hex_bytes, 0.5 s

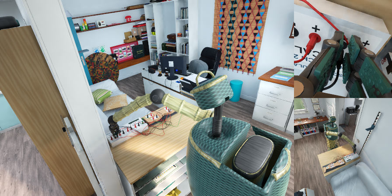R -445 1030 1218, -16 95 26, -83 1 -55, 11. Base. Camera 1954, -6 48 88, 99 13 0

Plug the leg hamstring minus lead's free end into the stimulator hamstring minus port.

8157F48677FD81C801FFF800800800
